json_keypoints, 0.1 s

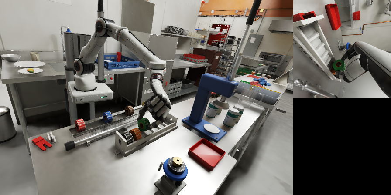R 771 110 99, 10 -69 -72, 99 15 0, 30, tips 21 32 176, 22 101 178, 9 64 89, -14 60 80, -31 59 73. Camera 1182 -205 448, -74 54 -41, 54 83 13
{"arm": {"points": [757.9, 192.9, 185.2, 746.0, 106.6, 99.0, 795.1, 113.9, 99.1], "thumb": [21.5, 31.7, 176.4], "index": [21.8, 101.4, 178.0], "middle": [9.2, 64.0, 89.2], "ring": [-14.2, 60.0, 79.6], "little": [-31.2, 59.2, 72.5]}}

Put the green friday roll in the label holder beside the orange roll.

{"arm": {"points": [758.8, 190.7, 174.0, 754.5, 105.5, 87.9, 788.5, 110.6, 88.0], "thumb": [22.5, 46.5, 173.4], "index": [23.5, 85.8, 175.0], "middle": [9.2, 64.0, 89.1], "ring": [-14.3, 60.3, 79.2], "little": [-30.7, 59.2, 72.6]}}
